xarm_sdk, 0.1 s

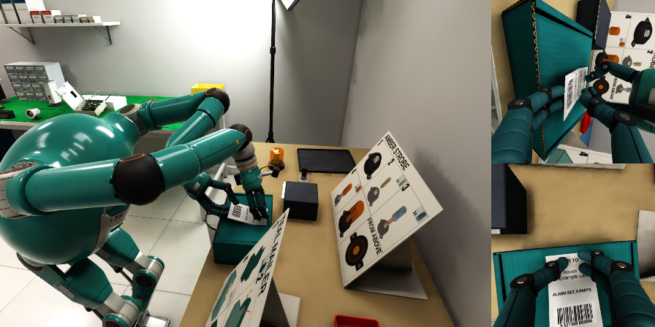R 602 -5 100, 30 -8 -95, 4 -99 10, 13, tips 0 -16 145, 12 14 147, -12 15 147. L 507 -6 114, 82 7 -57, 57 4 82, 22, tips 0 18 146, 12 -20 146, -12 -22 146. Base. Camera 691 -655 615, -18 86 -48, 98 19 -2
right.set_servo_cartesian([602.3, -4.9, 99.6, 174.1, -16.9, 3.9])
right.set_gripper_position(90)
right.move_thumb(0.0, -15.6, 145.1)
right.move_index(11.5, 14.5, 146.6)
right.move_middle(-11.5, 15.4, 146.6)
left.set_servo_cartesian([507.1, -6.3, 113.7, 124.8, -0.2, 94.5])
left.set_gripper_position(147)
left.move_thumb(0.0, 17.9, 145.7)
left.move_index(11.5, -19.8, 146.5)
left.move_middle(-11.5, -22.3, 146.4)
base.move(0.0, 0.0, 0.0)

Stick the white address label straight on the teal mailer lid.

right.set_servo_cartesian([601.8, -4.7, 93.5, 174.2, -16.7, 4.0])
right.set_gripper_position(104)
right.move_thumb(0.0, -18.0, 146.1)
right.move_index(11.5, 15.1, 147.0)
right.move_middle(-11.5, 14.4, 146.8)
left.set_servo_cartesian([502.0, -6.8, 113.7, 124.9, -0.2, 94.5])
left.set_gripper_position(144)
left.move_thumb(0.0, 18.0, 145.7)
left.move_index(11.5, -17.9, 146.5)
left.move_middle(-11.5, -23.2, 147.2)
base.move(0.0, 0.1, 0.0)
